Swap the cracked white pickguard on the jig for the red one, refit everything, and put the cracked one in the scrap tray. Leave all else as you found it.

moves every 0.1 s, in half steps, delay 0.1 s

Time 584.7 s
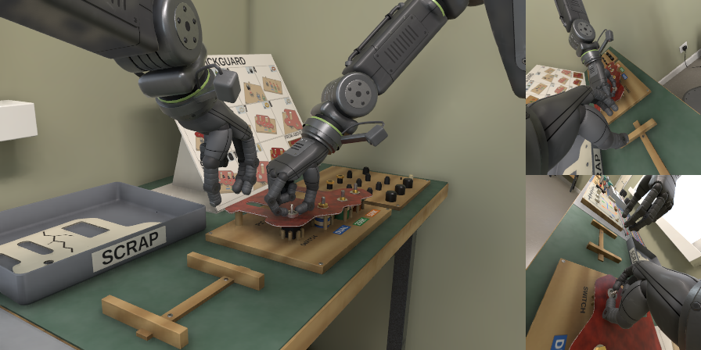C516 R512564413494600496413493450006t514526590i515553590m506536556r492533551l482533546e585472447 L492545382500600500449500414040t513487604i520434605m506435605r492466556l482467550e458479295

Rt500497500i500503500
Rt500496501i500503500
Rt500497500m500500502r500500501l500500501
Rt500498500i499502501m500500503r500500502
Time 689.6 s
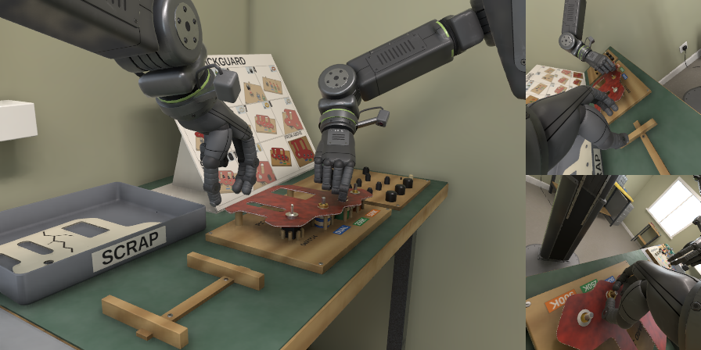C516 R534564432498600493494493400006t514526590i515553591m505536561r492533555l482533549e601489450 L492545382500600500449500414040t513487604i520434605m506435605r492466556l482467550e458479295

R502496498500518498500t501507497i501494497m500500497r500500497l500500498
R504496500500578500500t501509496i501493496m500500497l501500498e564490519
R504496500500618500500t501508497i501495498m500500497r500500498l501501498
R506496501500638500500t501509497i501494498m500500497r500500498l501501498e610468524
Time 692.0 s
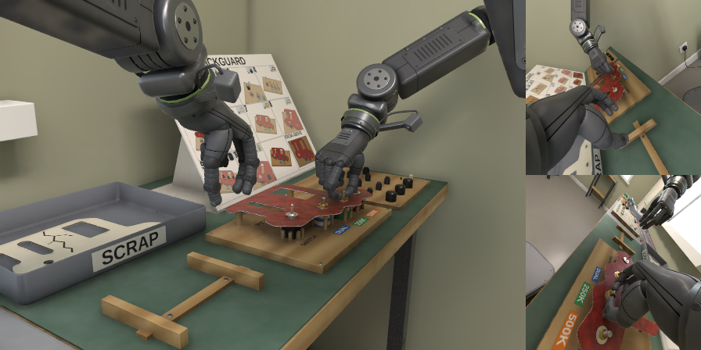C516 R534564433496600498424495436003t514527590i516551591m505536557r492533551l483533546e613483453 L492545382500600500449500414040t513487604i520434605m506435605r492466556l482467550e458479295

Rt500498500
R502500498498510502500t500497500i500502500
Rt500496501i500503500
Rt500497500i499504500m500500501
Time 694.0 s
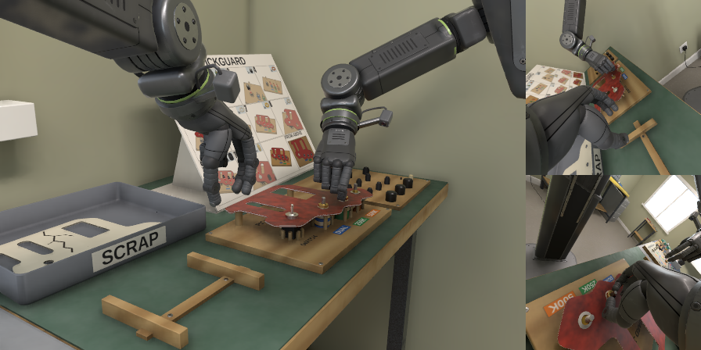C516 R534564432498600494471494405004t515527590i515550590m506536558r491533553l482533548e602487451 L492545382500600500449500414040t513487604i520434605m506435605r492466556l482467550e458479295

R506498501498644502500t501507497i501495498l500500499
R506498501496606504500t500502499i500498499m500500501r500501500l500500501
R504498498496556504500t500499500i500500499r500500501
R503496494498484502500t500498500i500501500e504520498
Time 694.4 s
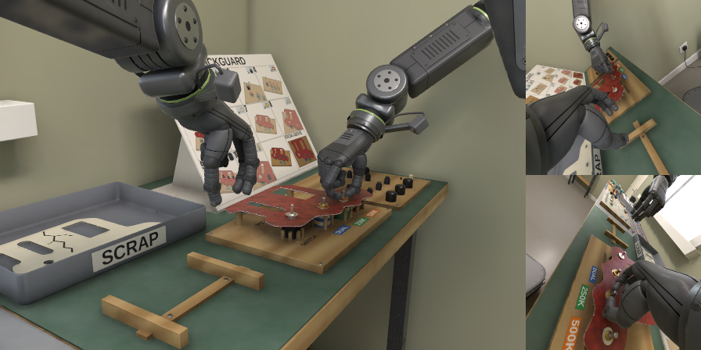C516 R534564433495600497417494445004t514527590i515551591m506536557r492534552l482533547e614479454 L492545382500600500449500414040t513487604i520434605m506435605r492466556l482467550e458479295

R501496494500424500500
R501496494500382500500i500501500e449564489
R500498498498362502500t500499500
R500498498498354502500i499502500m500500502r500500501l500500501e386538476
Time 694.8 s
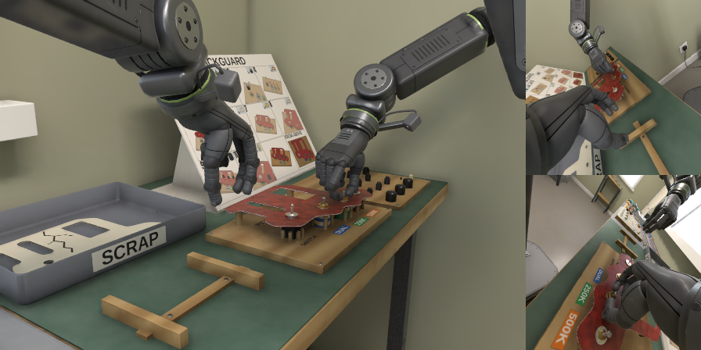C516 R534564432497600496441495419006t514526590i515552590m506536558r492533553l482533548e613484453 L492545382500600500449500414040t513487604i520434605m506435605r492466556l482467550e458479295

R500498496498360502500t500502500i500499501m500500504r500501503l500500502
R500498496498396500500t500502500i500500501
R502498496498446500500t501504499i501496499m500500501r500501500l501500500
R502498498500518498500m500500498r500500498l500500498e508496503
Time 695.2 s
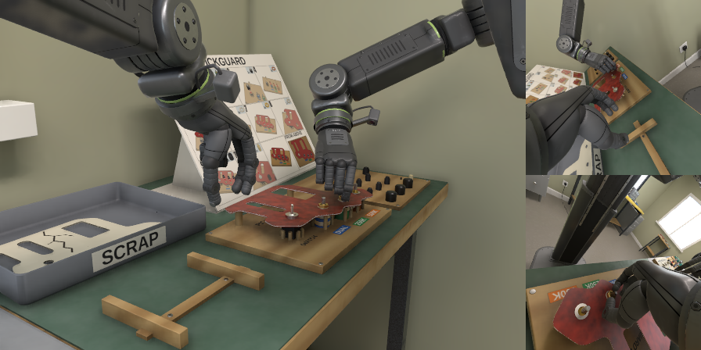C516 R534564432499600493505493400005t514526590i515552591m506536561r492534555l482533550e597489449 L492545382500600500449500414040t513487604i520434605m506435605r492466556l482467550e458479295

R504498500500578498500t500504499l500500498
R504496500500620500500m500500498r500500498e604480525
R506496499500638500500t500505498i500497499m500500498r500500498l500501498
R506498499500646502500t501506498i500496499m500500498e603454519
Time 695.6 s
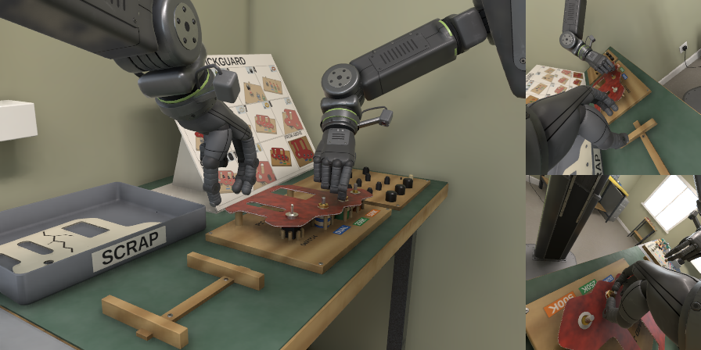C516 R534564432498600494478494403004t514527590i516551590m506536559r492534553l482533548e602488451 L492545382500600500449500414040t513487604i520434605m506435605r492466556l482467550e458479295

R506498501498642502500t501505498
R506498501496606504500t501501499i501499499m500500501l500499501
R504498498496556504500t500499500i501500500r500500501l500500501
R502498496498484502500t500498500i500501499l500500501e502518498
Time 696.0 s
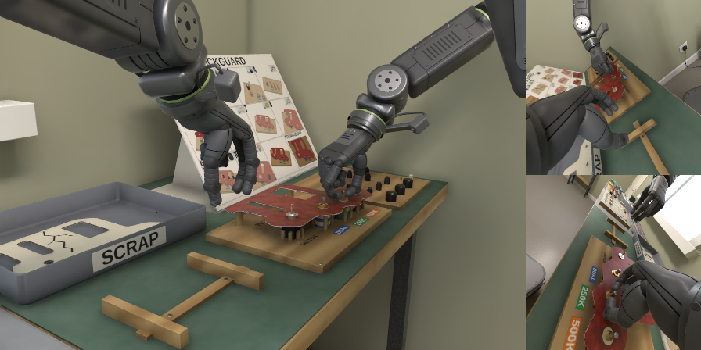C516 R534564433495600497417494445004t514527590i515551591m506536558r492534551l482533547e615480453 L492545382500600500449500414040t513487604i520434605m506435605r492466556l482467550e458479295

R501496494500422502500t500497501i500502500l500500501
R501496494500380502500t500498500e447564488
R500496496498362502500m500500501r500500501
R500498496498354502500t501499500i499501501m500500502r500500502l501500501e386538476
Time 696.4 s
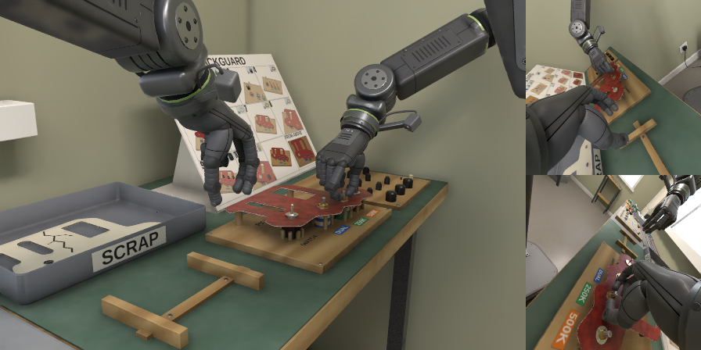C516 R534564432496600496441494419007t513525590i516553591m506536559r492534552l481533548e613484453 L492545382500600500449500414040t513487604i520434605m506435605r492466556l482467550e458479295

R500498496498360500500t501502500i499498501m500500503r500500503l501500502e372518471
R500498496498396500500t501501500i499499500
R500498498500446498500t501505498i501496498m500501500r500501500l501500500
R502498498500518500500t501507497i501494497m500500498r500500497l500500498e508494505
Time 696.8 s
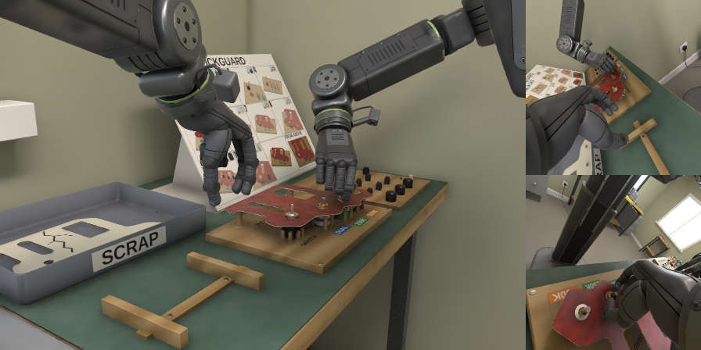C516 R534564432499600493500493400006t514525590i515552592m506536562r492534555l482533549e597489449 L492545382500600500449500414040t513487604i520434605m506435605r492466556l482467550e458479295

R504498500502578500500t500504499i500498499m500500497
R506496501500618500500t500504499i500498500m500500497r500500498l500500498e604482525
R506496499500638500500t500505498i500497499r500500498l500500498
R506498501498646500500t501506498m500500498e597452518
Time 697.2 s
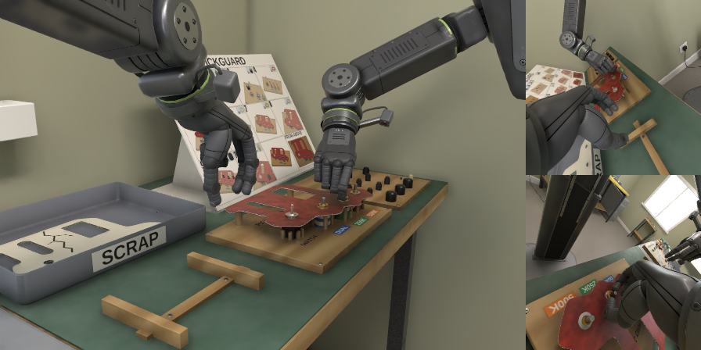C516 R534564432498600494470494405004t514526590i515551591m506537558r492534552l482533547e602487451 L492545382500600500449500414040t513487604i520434605m506435605r492466556l482467550e458479295

R504500500498642502500t502505499
R504498500496606504500t501502500i500499500m499500500r500500501l500500501
R504498498498556504500t500499500i500501500m500500501
R502498496498484502500t500498500
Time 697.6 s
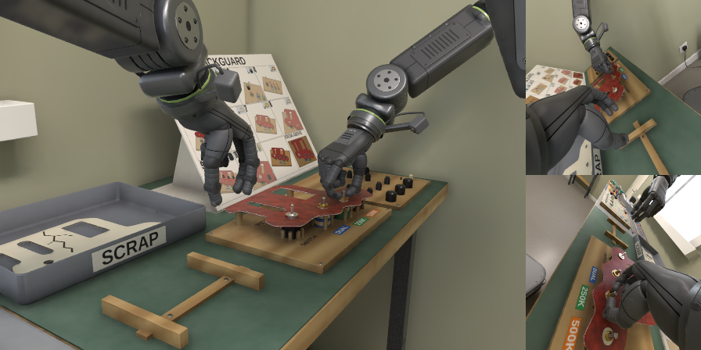C516 R534564433495600497420495441004t514527590i515551591m505536557r492534551l482533546e614479454 L493545382500600500449500414040t513487604i520434605m506435605r492466556l482467550e458479295

R501496494500424500500t500497500i500502500e489556493
R500498496500382500500
R500498498498362502500t500499500m500500501e413552483
R500498496498356502500i500501500m500500502r500500502l500500501
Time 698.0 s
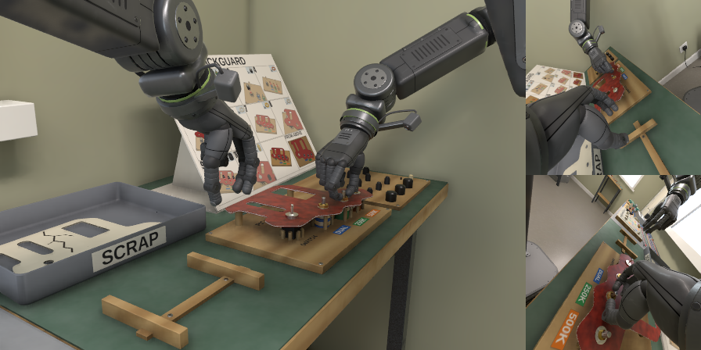C516 R534564432497600496441495419008t514524590i515553591m506537558r492534552l482533547e613484453 L492545382500600500449500414040t513487604i520434605m506435605r492466556l482467550e458479295

R500498496498360502500t501502501i500498501m500500504r500500503l500499503
R500496496498396500500t501504501i500497501
R502498496498446500500e445506484
R504498498500516498500t500501499i500499499
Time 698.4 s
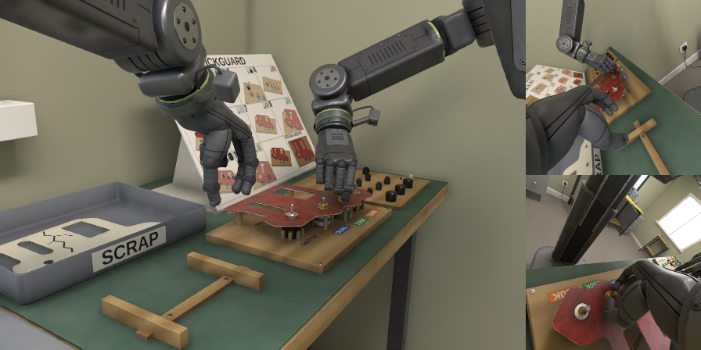C516 R534564432499600493500493400006t514525591i515552592m506536561r492534555l482532549e597489449 L492545382500600500449500414040t513487604i520434605m506435605r492466556l482467550e458479295

R504498500500578498500t500503498i500497498m500500499r500500499l501501499e560486518
R504498500500620498500m500500498r500500498l501501498
R506496499500640500500t501505498i501497499m500500497
R506496501500646502500r500500498l500500498e601456519
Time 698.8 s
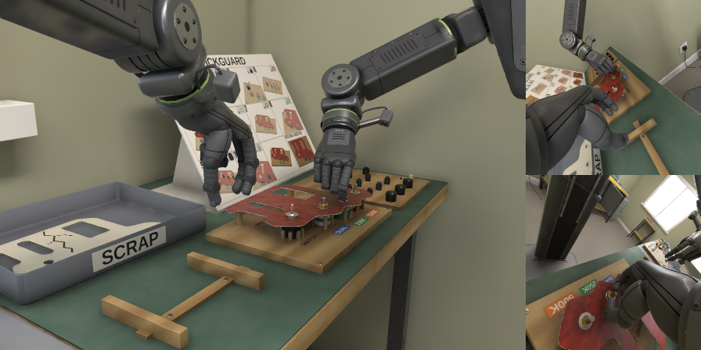C516 R534564432498600494470494405004t514526590i515550590m506536561r492534554l482533549e602488451 L492545382500600500449500414040t513487604i520434605m506435605r492466556l482467550e458479295

R506498501500642502500t501503499i500498500l500500499
R504498500498606504500t500501500i500499500m500500501r500500501
R502498500496556504500t500498501i500500499r500500501l500500501
R502496498498484504500t500497500i500501499e510528497
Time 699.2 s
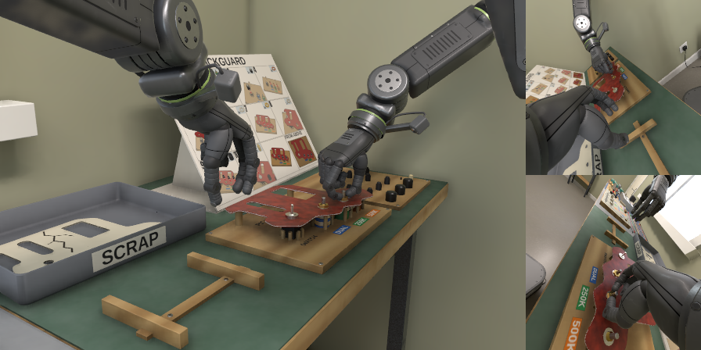C516 R534564432495600498417494445003t514527590i515550591m506536560r492534553l482533547e614479454 L492545382500600500449500414040t513487604i520434605m506435605r492466556l482467550e458479295

R500496496498422502500t500497501i500502500e487560493
R500496496500380502500t500498500i499503500m500500501
R500498496498360502500i499503501r500500501l500500501e411552483
R500498496498354502500m500500502r500500502
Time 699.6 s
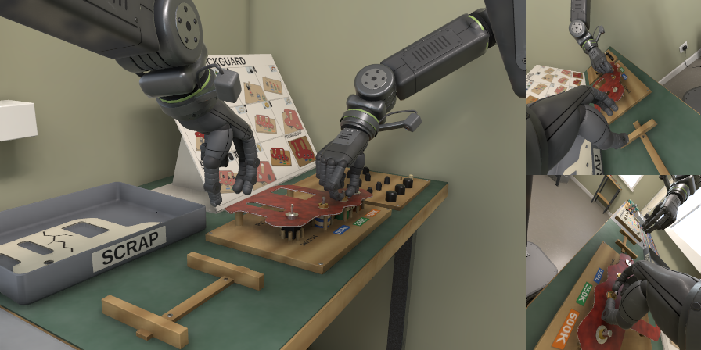C516 R534564432496600496441494419008t514524590i515553591m506536561r492534554l482533548e613484453 L493545382500600500449500414040t513487604i520434605m506435605r492466556l482467550e458479295

R501498494498360500500t501502500i500498501l500500502
R500496496498396500500t500501500i500499500
R502498496500446500500t501504499i501496499m500500499r500500499l501500500e443502486
R502496500500518500500t500504500i500498500m499500500r499500500
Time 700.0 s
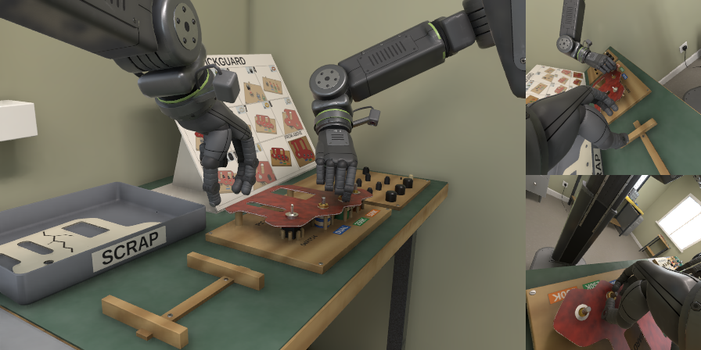C516 R534564432499600493505493400007t514525590i515552591m506536562r492534555l482533550e597490449 L492545382500600500449500414040t513487604i520434605m506435605r492466556l482467550e458479295

R502498500502578498500t500502499i500498499
R504496500500620498500t500503499i500498499m500500499r500500499l500500499e600482524
R506496499500638500500t501503499i501497499m500500498r500500498l500500498
R506498501498646502500t501504499m500500497e601454519
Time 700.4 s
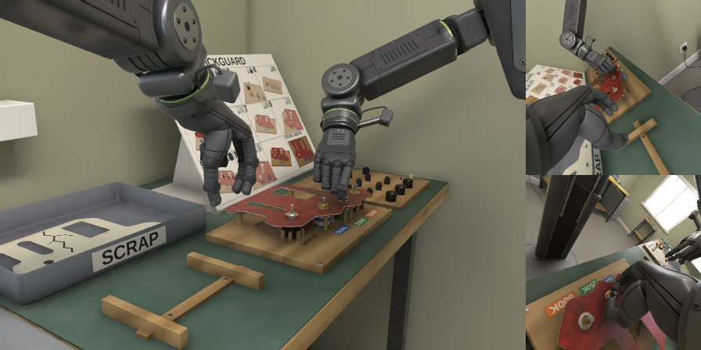C516 R534564432498600494470494405004t514526590i515550591m505536561r492534554l482533549e602488451 L492545382500600500448500414040t513487604i520434605m506435605r492466556l482467550e458479295

R506498501498642502500t501503499
R504498500498606504500t500501499i500499499m500500501l500500501
Rt500499500i500500499r500500501
R502498498t500498500i500501499
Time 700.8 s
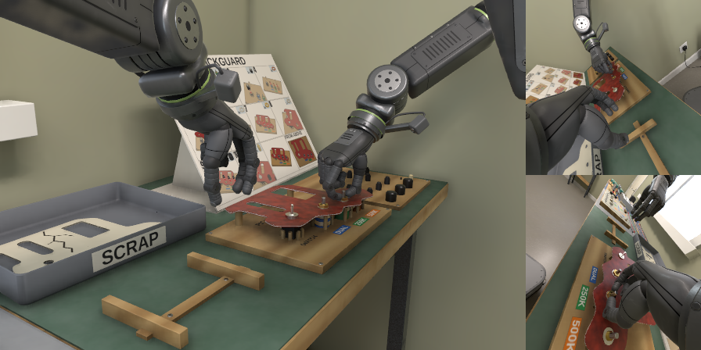C516 R534564433496600497419495441004t514527590i516551591m505536559r491533553l482533548e614480453 L492545382500600500449500414040t513487604i520434605m506435605r492466556l482467550e458479295

Rt500497501i499502500
Rt500496500i499504500
Rt500497501i499504501m500500501r500500501
Rl500500501
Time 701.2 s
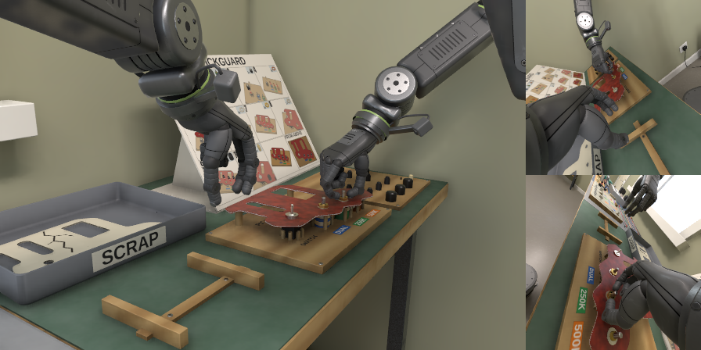C516 R534564433494600497413493451008t514524590i515553591m505536561r492533554l482533549e615477454 L492545382500600500449500414040t513487604i520434605m506435605r492466556l482467550e458479295

Ri500502501m500500501
R502500498500494500500t501500500i500500501m500500501
R502498498500458500500t501503499i501497499
R500496496500414500500t501501500i500499500e483566492
R500496498500378500500t500501500
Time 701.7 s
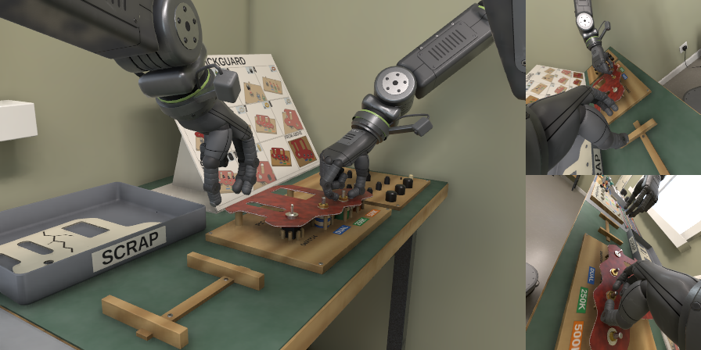C516 R534564432494600497415493447010t514523590i515555592m505536562r492533555l482533550e615479454 L492545382500600500449500414040t513487604i520434605m506435605r492466556l482467550e458479295

R498498498498360502500
R498500496498354502500e384540476
R501500494498360500500t500502500i500497500e372518471
R503498494498396500500t500504500i500495500
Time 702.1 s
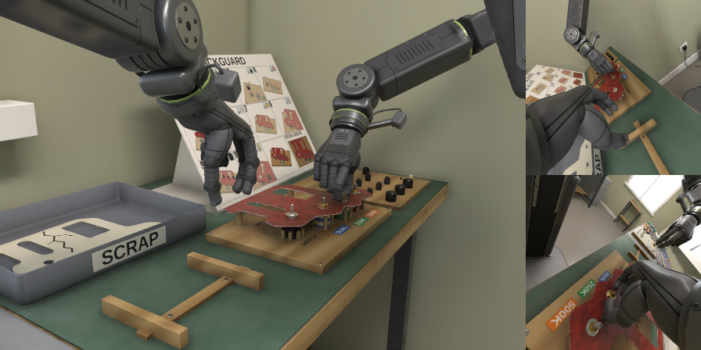C516 R534564432497600494467494406009t515524590i515555592m505536562r492533555l482533550e606489451 L492545382500600500449500414040t513487604i520434605m506435605r492466556l482467550e458479295

R502496496498446500500
R502496500500518500500t500500499i500499499e508492505
R504498500500578498500t500502498i500497498m500500499r500500499l501500499
R504496500502618498500t500506497i501494496m500500497r500500498l501500498e602480525
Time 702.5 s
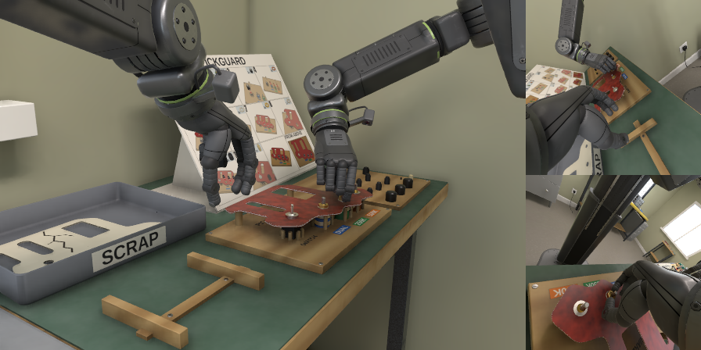C516 R534564432500600492508492401005t515526591i515551592m505536562r492533555l482533550e595489449 L492545382500600500449500414040t513487604i520434605m506435605r492466556l482467550e458479295

R506496499500638500500t501507497r500500497e612470524
R506496501500646502500t501503499i500498499m500500497l500500498
R506500503498642502500t501502499
R506498501496606504500t500501500i500499500m500500501r500500501l500500501
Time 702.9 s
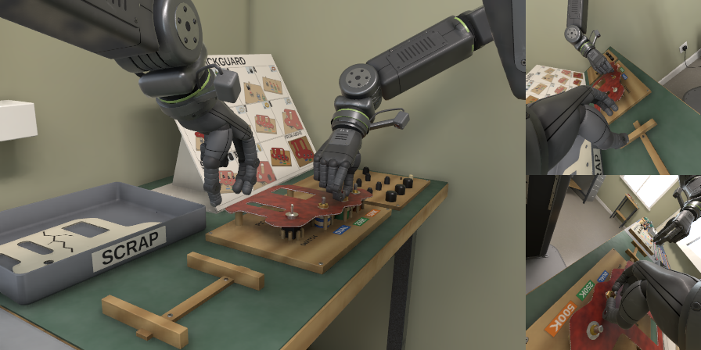C516 R534564432497600496444495417004t514526590i515551590m505536559r492533552l482533548e610485453 L492545382500600500449500414040t513487604i520434605m506435605r492466556l482467550e458479295

R504498498496556504500t500499500i500499500
R502498496498484504500t500498500i500501500e502518498
R500496496500424502500t500497501
R500498496500382502500t500499501
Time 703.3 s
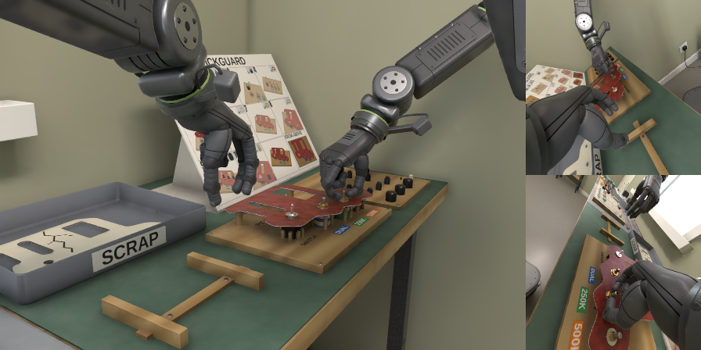C516 R534564432495600497416494446005t514526589i515551591m505536560r492533553l482533548e615479454 L492545382500600500449500414040t513487604i520434605m506435605r492466556l482467550e458479295

R500498496498362502500e411554483
R500498496498354502500i499502500m500500501r500500501
R500498496498358500500t501502500i500499501m500500503r500500502l500500502
R500496496498394500500i500499500m500500502
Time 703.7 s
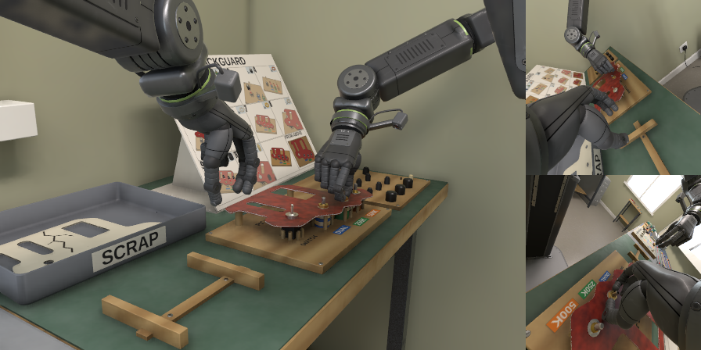C516 R535565432497600494466494406007t514525590i515552591m505536560r492533554l482533549e606488452 L492545382500600500449500414040t513487604i520434605m506435605r492466556l482467550e458479295

R502498498500446498500t501504498i501496499m500501500r500501500l501500500e445502484
R502496498500518500500t501507497i501494497m500500497r500500498l500500498
R502498500502578500500t501509496i501493497l501500498e564488519
R504496500500620500500t500505498i500497499m500500497r500500498l500500498
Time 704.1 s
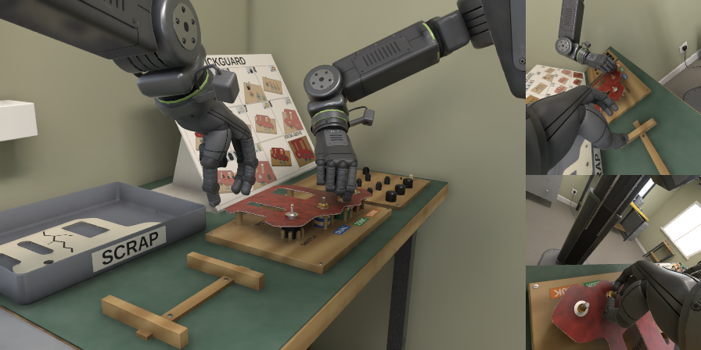C516 R534564432500600493506493400004t515526590i515551590m505537561r492534554l482533549e595489449 L492545382500600500449500414040t513487604i520434605m506435605r492466556l482467550e458479295

R504496500500638500500t500503499i500499500m500500497r500500498l500500498e610470524
R506498503498646500500r500500498l500500498
R504498502498642502500m500500499
R504498502498606504500t500501499i500499500m500500501r500500501l500500501
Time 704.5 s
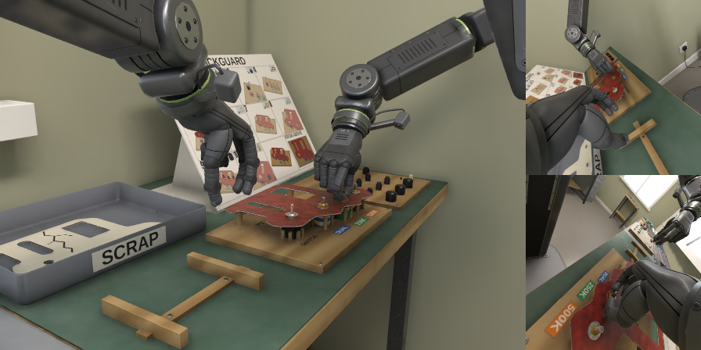C516 R534564432497600495452494412003t514527590i515550590m505536557r492533552l482533547e611486453 L492545382500600500449500414040t513487604i520434605m506435605r492466556l482467550e458479295

R504496498498556504500t500499500i500499500
R502496496498484504500t500498500i500501500e502516498
R501496494500424502500t500497500i500502499
R500496496500382500500t500498500
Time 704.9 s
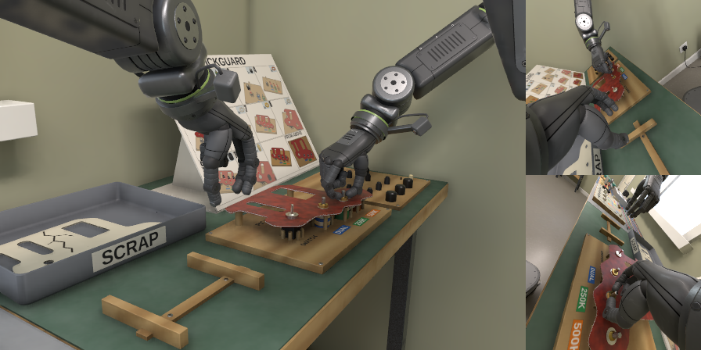C516 R534564433495600497416494446004t514527590i515551590m505536558r492533553l482533548e616480454 L492545382500600500449500414040t513487604i520434605m506435605r492466556l482467550e458479295

R500498496498360502500i499502500m500500501r500500501e409554483
R500498496498354502500i499502501m500500503l500500501
R501498494496358500500t501502501i500500502m500500504r500500503l500499502e370516470
R501496494498396500500t501501500i500501501
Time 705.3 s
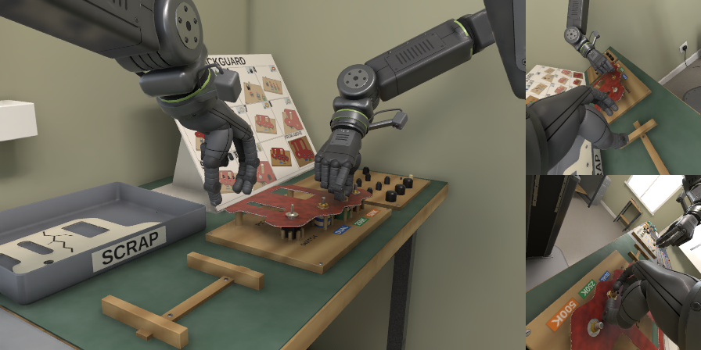C516 R535565433497600495457494410007t514525590i515553590m505536558r492533553l482533548e606488452 L492545382500600500449500414040t513487604i520434605m506435605r492466556l482467550e458479295

R500496496498446498500t501504499i501497499m500500501r500501500l501500500
R502498500500518500500t501507497i501494497m500500498r500500498l501501498e510496503
R504498502500578500500t501508497i501492497m500500497
R506498501500618500500t500505498i500497499r500500497l500500498e602480525
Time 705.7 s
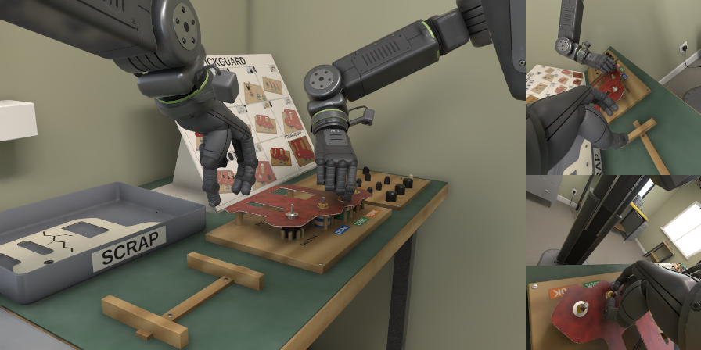C516 R534564432500600493506493400004t515527590i516551590m505536561r492534554l482533549e595489449 L492545382500600500449500414040t513487604i520434605m506435605r492466556l482467550e458479295

R506496499500638500500t500506498i500496499m500500497l500500498
R506498501500646500500t501507497i501495498r500500498
R504498502498642502500t501505498i501496498e569434513
R504498500498606504500t500501499i500498499m500500501
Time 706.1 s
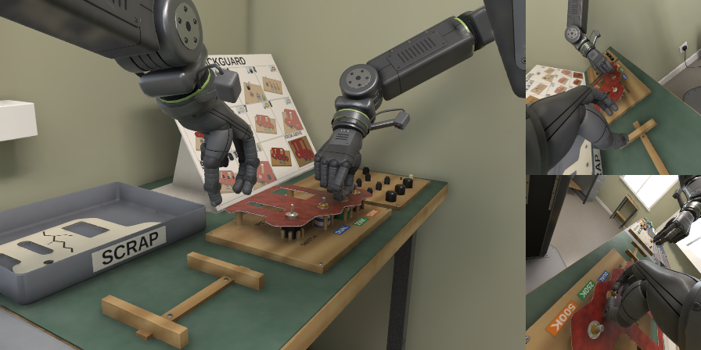C516 R534564432497600496444495417003t514528590i515551590m505536557r492533551l482533546e610485453 L492545382500600500449500414040t513487604i520434605m506435605r492466556l482467550e458479295

R502498498496556504500t500499500i500500499m500500502r500500501l500500501
R502496496498484502500t500498501i500501500
R500496496500424500500e489558493
R500496496500382502500t500498500i500501500e451566489
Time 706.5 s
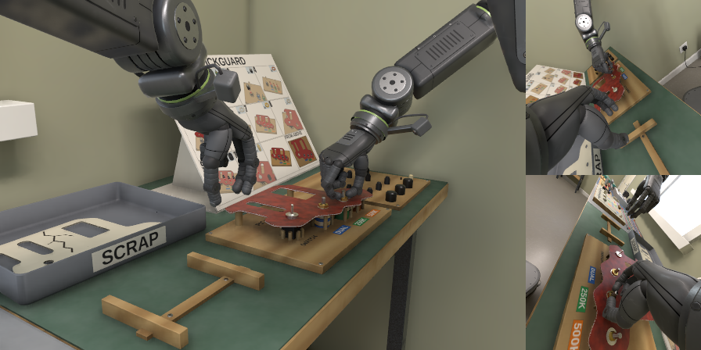C516 R534564433494600497415493447004t514527589i515551590m505536558r492533552l482533546e615479453 L492545382500600500449500414040t513487604i520434605m506435605r492466556l482467550e458478295

R500498498498362502500i500501500
R500498496498354502500t500499500i499502501m500500502r500500501l500500501e384538478
R500498496498360500500t500502501m500500503r500500503l500499503
R500496496498396500500t501501500i500500501
